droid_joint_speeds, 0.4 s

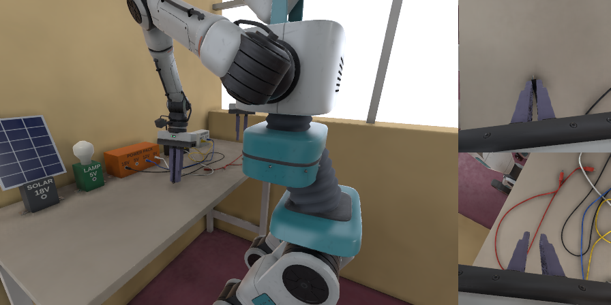R joints 107 82 -112 120 -81 82 -73, 343 -334 104, -7 16 -98, 94 35 0, 21. L joints 121 -7 -145 98 -51 46 170, 404 72 32, -3 17 -98, 98 20 0, 9. Torso joints 297. Base. Camera -94 585 352, 46 -84 -30, -87 -48 2

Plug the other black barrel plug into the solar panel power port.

[0.00, 0.00, 0.00, 0.00, 0.00, 0.00, 0.00, 0.83, 0.08, 0.71, 0.06, 0.27, -0.65, 0.18, -1.09, 1.00, 0.000, 0.000, 0.000, 0.000]
